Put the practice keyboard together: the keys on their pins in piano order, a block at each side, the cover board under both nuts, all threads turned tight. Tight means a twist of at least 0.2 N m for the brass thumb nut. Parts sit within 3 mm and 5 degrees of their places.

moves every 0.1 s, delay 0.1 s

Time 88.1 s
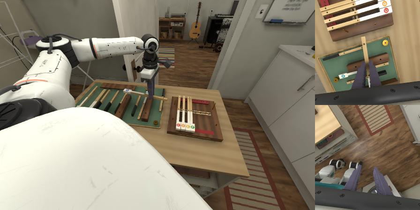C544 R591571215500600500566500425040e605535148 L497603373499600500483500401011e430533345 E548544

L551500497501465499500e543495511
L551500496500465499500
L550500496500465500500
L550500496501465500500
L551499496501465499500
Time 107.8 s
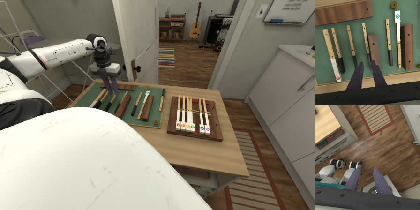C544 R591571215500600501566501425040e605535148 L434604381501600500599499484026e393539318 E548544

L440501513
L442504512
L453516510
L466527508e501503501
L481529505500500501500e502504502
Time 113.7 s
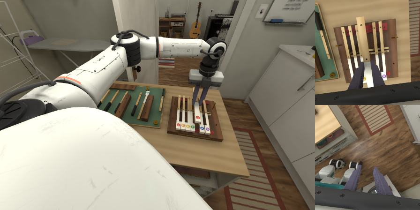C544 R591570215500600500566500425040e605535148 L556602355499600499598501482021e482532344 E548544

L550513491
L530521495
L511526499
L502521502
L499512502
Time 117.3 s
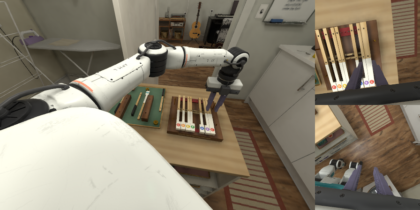C544 R591571215500600500566501425040e604535148 L567607354500600500598500481030e494536339 E548544

L448495531500499500500e453494519
L446499532e452497515
L446501531e455498511
L446501531
L446500532
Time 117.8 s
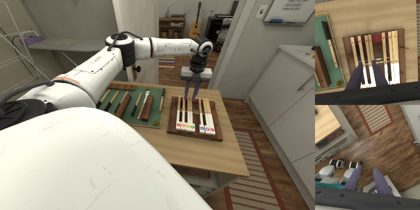C544 R591571215500600500566501425040e605535148 L540604371501600501598500482030e467533348 E548544

L446500532499499501500
L446500531
L446500532
L446500532
L447501532
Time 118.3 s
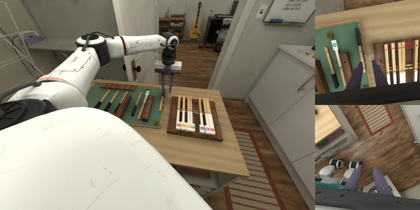C544 R591571215500600500566501425040e605535148 L510604389500600500598500483030e446534349 E548544

L447502531
L453509527
L463522521500499500500
L477530514
L489529507
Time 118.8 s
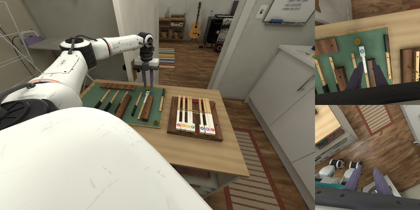C544 R591571215500600501566501425040e605535148 L484609404501600499599499483030e436537347 E548544

L498522502
L500514501
L500507500
hold
L500500500
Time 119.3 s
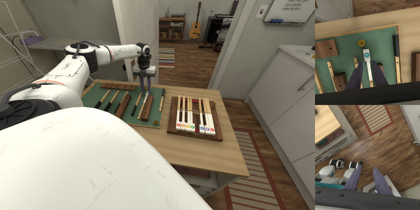C544 R591571215500600500566501425040e605535148 L481620406500600499599500483030e436540347 E548544

hold
hold
L501506500
L501512500
L501515500
L500515500e505501502
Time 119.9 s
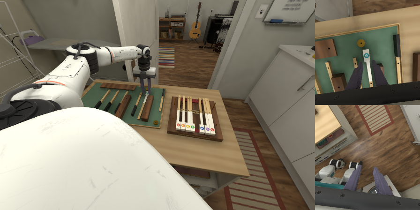C544 R591571215500600500566501425040e605535148 L481622406500600500599500483030e437541347 E548544

L500512500e502500500
Re499497498 L501507500
L500504500
hold
hold
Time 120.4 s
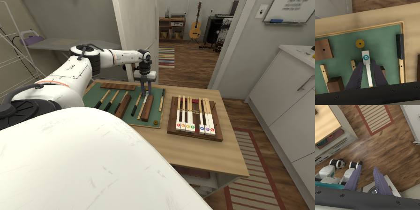C544 R591571215500600500566501425040e604535148 L481628406500600500599500483030e438542347 E548544

hold
L500500500500500500470
hold
hold
hold
L500499500
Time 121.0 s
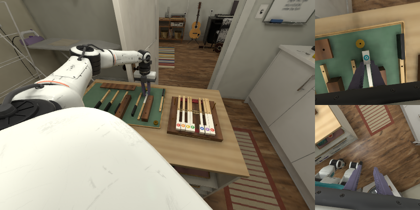C544 R591571215500600500566501425040e604535148 L481628406500600500599500483021e438542347 E548544

L500494500
L500486500
L500474500
L500464500
L501456498500502501500
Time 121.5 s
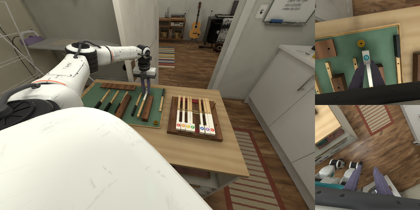C544 R591571215500600500566501425040e604535148 L481620406500600500599500483021e437540347 E548544

L504455495500506501500
L513467488500516500500
L521481481499527500500
L524492476499532500500
L526497474499534500500
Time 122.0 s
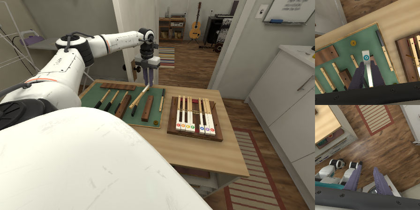C544 R591571215500600500566501425040e604535148 L489602398500600500586500448021e434534347 E548544

L527500474499535500500
L527500474499535500500
L527500474499534500500
L527500474499534500500
L527500475499534500500
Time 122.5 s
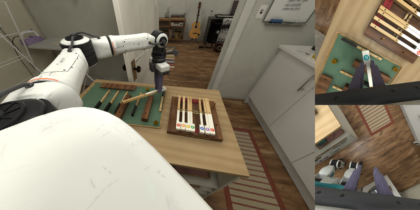C544 R591571215500600500566501425040e604535148 L502602385500600500541500409021e437534347 E548544

L527500475500535499500
L526500474500535499500e512497502
L526500474499534500500e515495502
L527500474499534500500
L527500475500535500500
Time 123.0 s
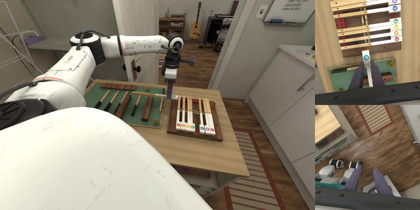C544 R591571215500600500566501425040e604535148 L517602371500600500475500403021e444533349 E548544

L526500475500535500500
L526500474500534500500
L526500474500534500500
L527500475500534500500
L527500474500534500500
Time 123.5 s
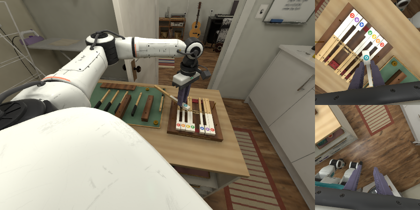C544 R591571215500600500566500425040e604535148 L533602355500600500416500445021e458533349 E548544

L526499474500535500500
L526499475500535500500
L526501475500533500500e525499496
L523508478500529500500e522501496
L518516483500523500500e518506496
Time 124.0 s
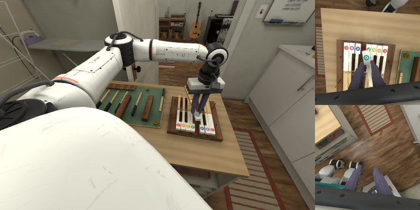C544 R591571215500600500566501425040e604535148 L547604342500600500400500506021e472534347 E548544

L510523490500513500500e511509497
L504525497500505499500e504510499
L501518501
L499511501
hold
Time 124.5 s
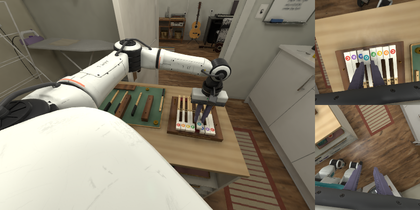C544 R591570215500600500566501425040e605535148 L550614339500600500402501519021e475538346 E548544

hold
L500500500
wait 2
L499500500
L499501500
L499502500
L499502500
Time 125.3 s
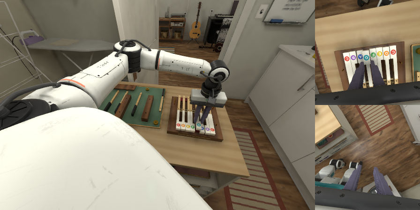C544 R591571215500600500566501425040e604535148 L550615339501600500402501518021e475538347 E548544

hold
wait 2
L500501500
L500503500
L500504500
L500504500
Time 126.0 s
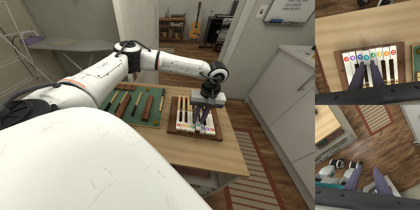C544 R591571215500600500566501425040e604535148 L549616339500600500402500518021e475539347 E548544

L500504500
L499505500
L500505501
L500504501
L500503500
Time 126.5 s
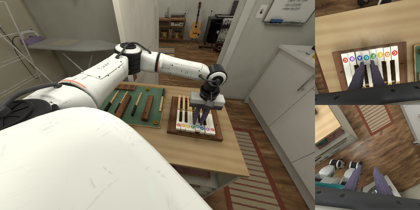C544 R591571215500600500566501425040e604535148 L549618339501600500402501519021e475540347 E548544

hold
hold
hold
L499500500500500501510
L499500500500500501508
hold
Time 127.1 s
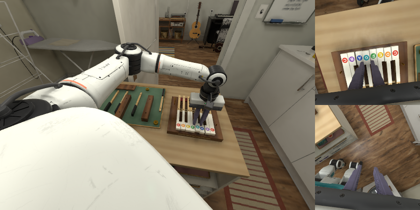C544 R591571215500600500566501425040e604535148 L549619339500600500402500519021e475540346 E548544

hold
L500497500
L501493500
L501486500
L500477500
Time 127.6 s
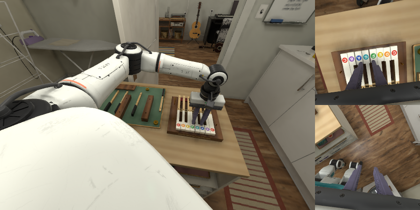C544 R591571215500600500566501425040e604535148 L549618339500600500402500519029e475539346 E548544

L500474500
L500477500
L500484500
L500489500
L500494500
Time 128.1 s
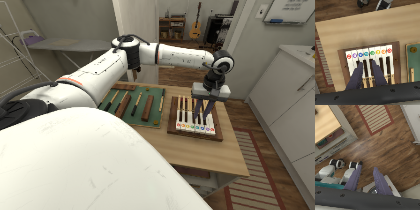C544 R591571215500600500566501425040e604535148 L549605339500600500402500519029e475534347 E548544

hold
L500500500
hold
hold
L496500501500498500486
L492500502500495500500
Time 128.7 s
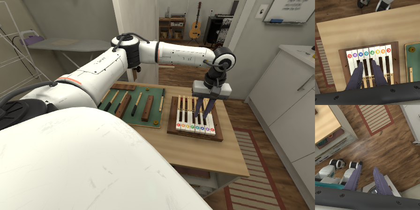C544 R591571215500600500566501425040e604535148 L549604339500600500402500518029e475534347 E548544

L484500505500490500500
L476500508500485500500
L467500511500479500500
L459500513500474500500
L452500515500470500500
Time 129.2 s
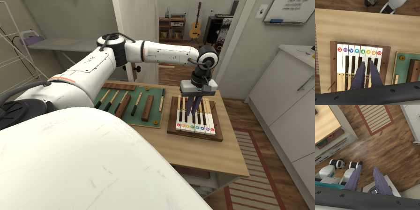C544 R591571215500600500566501425040e604535148 L536604343500600500401500489015e463534349 E548544

L448500517500467500500
L447500517500466500500
L446500517499465501500e451499490
L446500517499465501500
L446500517500466501500
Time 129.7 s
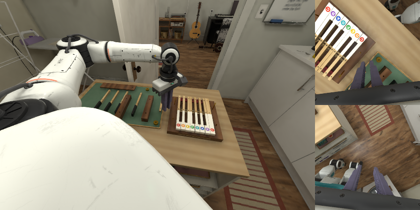C544 R591571215500600501566501425040e604535148 L504605354501600500432501427015e429535345 E548544

L446501517500466501500
L447500517500466501500
L446500517500466500500
L446500517500466500500
L446500517500466501500
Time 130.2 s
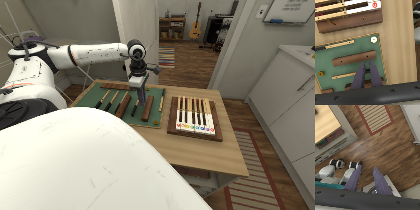C544 R591571215499600500566501425040e604535148 L477605363501600500485500401015e409536335 E548544

L447500518500466501500e474505474
L447500518500466501500e477506475
L446500517500466501500e480505476
L446500517500466500500e483502479
L446501517500466500500e487502482
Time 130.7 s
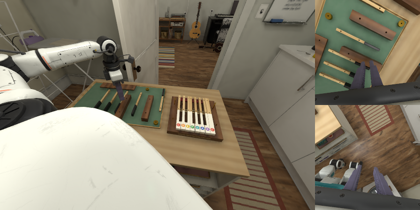C544 R591571215500600500566501425040e605535148 L444604373501600500555499416015e393538318 E548544

L447500518500466501500e489503484
L447500518500467501500e493503489
L448500517500467501500
L450502515500469501500
L459511513501475501500
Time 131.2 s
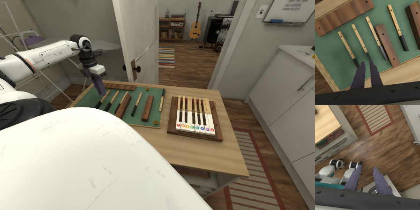C544 R591571215500600500566501425040e604535148 L418605382501600499592499460015e389540313 E548544

L470521510501481501500
L483526506501489501500
L493525503501495501500
L498518501
L500510500500500500500e501503502
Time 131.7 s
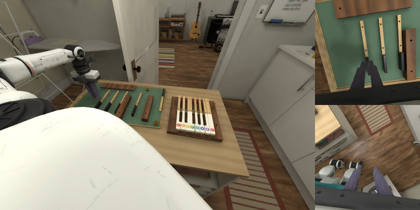C544 R591571215500600500566501425040e604535148 L406616386500600500599500485015e389539313 E548544

L501504500e500503499
Le500502500
L500500500
hold
L500501500
L500504500
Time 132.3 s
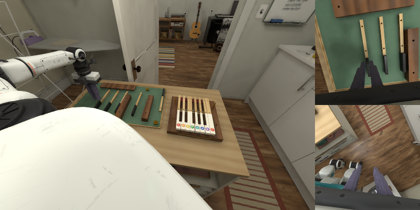C544 R591571215500600500566501425040e604535148 L406618386500600500599500485015e389540313 E548544

L500507500
L500511501
L500514500
L500513500
L500510500
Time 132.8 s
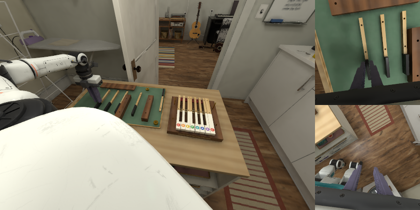C544 R591571215500600500566501425040e604535148 L406623386500600500599500485015e390539314 E548544

L500506500
L500505500
hold
hold
hold
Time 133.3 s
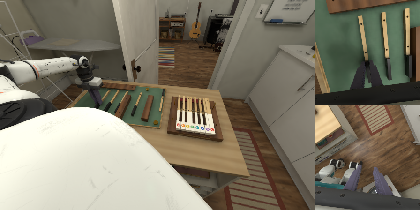C544 R591571215500600500566501425040e604535148 L406626386500600500599500485015e390539315 E548544

L500500500500500500485
hold
hold
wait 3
L500496500
L500491500
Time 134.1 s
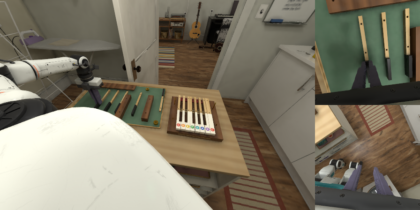C544 R591571215500600500566501425040e604535148 L406626386500600500599500485010e390539315 E548544

L500481500
L500468500e497502495
L502459499
L506454499
L520461496
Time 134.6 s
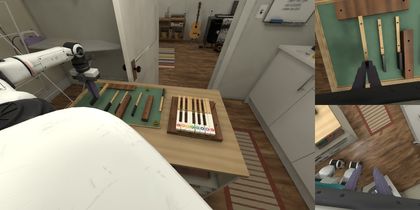C544 R591571215500600500566501425040e605535148 L407610386500600500599500485010e389540313 E548544

L541475491
L556488488500501500500
L562496487e509501513
L564499487e513500519
L565500487499501499500e517498522
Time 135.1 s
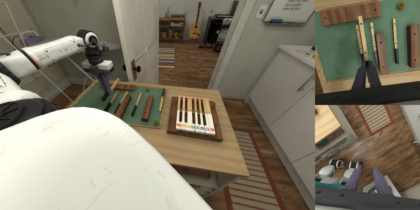C544 R591571215500600500566500425040e604535148 L433600380500600501599500484010e391538316 E548544

L564501486e520497525
L564500486
L564500486
L564500487500501500500
L564500487
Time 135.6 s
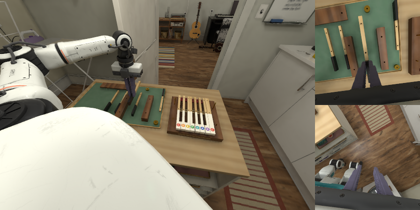C544 R591570215500600500566500425040e605535148 L469600372500600500599500483010e404536330 E548544

L564500487
L563500487e545494523
L563500487500501499500e548492521
L564499487
L564500486
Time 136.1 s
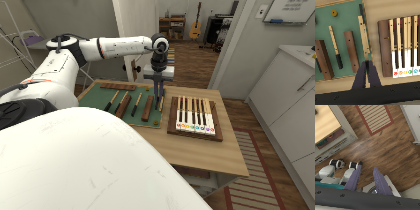C544 R591571215500600500566500425040e604535148 L508601364499600500598501482010e435534347 E548544

L560503487
L554510489
L539518492
L519524496501501499500
L505523500
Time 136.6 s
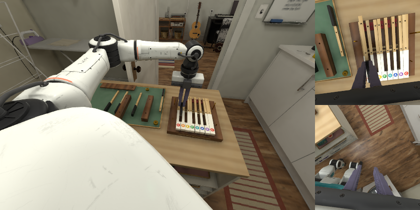C544 R591571215500600500566500425040e604535148 L531606358499600500598501482010e456535349 E548544

L500516501
L499508500
hold
hold
hold
L499501501
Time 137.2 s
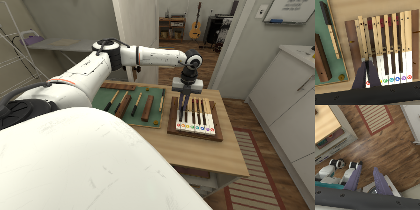C544 R591571215500600500566501425040e604535148 L532612358500600500598500481010e458538349 E548544

L499503501
L500505501
L500505500
L500505500
L500505500
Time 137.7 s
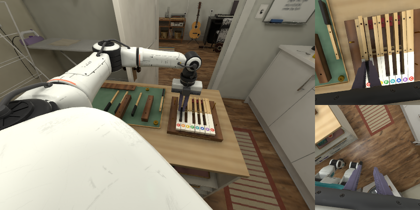C544 R591571215500600500566501425040e604535148 L532614359500600500598500481010e458539349 E548544

L500505500
L500505500
L500505500
L500505500
L500505500e500499500
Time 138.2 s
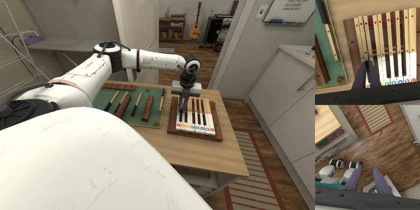C544 R591571215500600500566501425040e604535148 L532618359500600500598500481010e458540349 E548544

L500504500e500499500
L500503500e500499500
hold
hold
L500501500500500500510
L500501500500500500505
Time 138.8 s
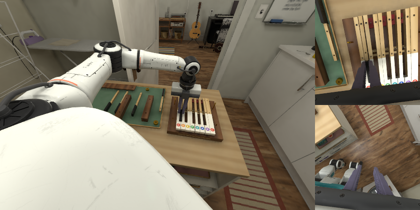C544 R591571215500600500566501425040e604535148 L532619359500600500598500481010e458539349 E548544

hold
hold
hold
hold
L500499500
L500494500
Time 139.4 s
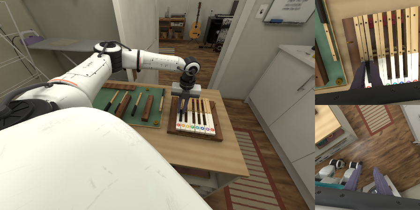C544 R591571215500600500566501425040e604535148 L532619359500600500598500481015e458539349 E548544

L500486500
L497475501
L491467502
L472473506
L452485511
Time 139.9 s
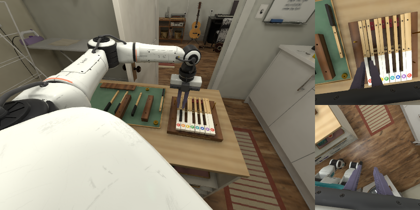C544 R591571215500600500566501425040e604535148 L528607359500600501598500481015e455536349 E548544

L441494513499499500500
L438498514
L437500514
L437501513500499501500
L437501513
